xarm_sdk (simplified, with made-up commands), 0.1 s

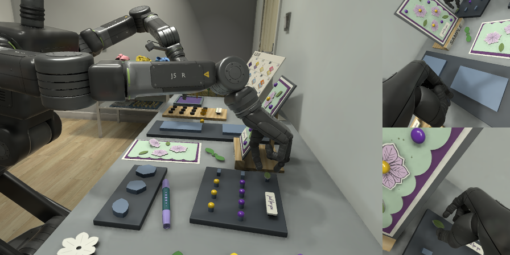R 751 -237 49, 0 0 -100, 100 -6 0, 12, tips 15 28 124, 15 66 126, 6 43 74, -10 40 66, -21 39 60. L 503 138 113, 0 -1 -100, -82 57 0, 0, tips 21 -44 80, 18 -46 124, 7 -44 75, -10 -40 66, -22 -39 60. Base. Camera 644 -815 325, -11 94 -32, 99 13 3
right.set_servo_cartesian([751.0, -237.3, 49.4, -179.9, 0.2, 86.3])
right.set_gripper_position(105)
right.move_thumb(15.0, 27.8, 124.5)
right.move_index(15.3, 65.9, 125.7)
right.move_middle(6.4, 43.3, 74.4)
right.move_ring(-9.9, 40.1, 66.0)
right.move_little(-21.1, 38.9, 59.8)
left.set_servo_cartesian([503.2, 137.7, 112.7, -179.7, -0.2, -124.9])
left.set_gripper_position(0)
left.move_thumb(20.7, -44.0, 80.4)
left.move_index(17.7, -45.6, 123.7)
left.move_middle(6.7, -43.6, 74.8)
left.move_ring(-9.9, -39.9, 66.3)
left.move_little(-22.4, -38.6, 59.7)
base.move(0.0, 0.0, 0.0)

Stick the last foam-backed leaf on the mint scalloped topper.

right.set_servo_cartesian([751.4, -237.8, 34.0, -180.0, 0.2, 86.3])
right.set_gripper_position(104)
right.move_thumb(14.9, 27.9, 124.4)
right.move_index(15.1, 66.1, 125.0)
right.move_middle(6.3, 44.0, 74.6)
right.move_ring(-10.3, 40.3, 65.6)
right.move_little(-21.6, 39.1, 59.3)
left.set_servo_cartesian([503.1, 137.8, 112.8, -179.7, -0.3, -124.9])
left.move_thumb(20.7, -44.5, 80.5)
left.move_index(17.3, -47.6, 124.3)
left.move_middle(6.7, -43.7, 74.9)
left.move_ring(-9.9, -39.8, 66.3)
left.move_little(-22.4, -38.3, 59.5)
base.move(0.0, 0.2, 0.0)
